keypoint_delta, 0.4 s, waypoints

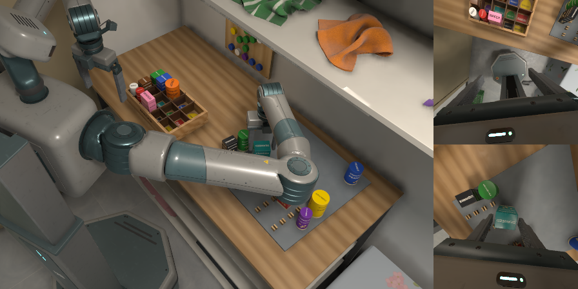R 169 1068 835, 0 100 0, 100 0 3, 72. L -355 838 880, 0 100 0, 89 0 -46, 128. Base. Camera 1177, 0 79 62, 100 0 0

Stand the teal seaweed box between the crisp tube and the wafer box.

R500509500500499500500499500 L500500500500501499500501499 B500500500
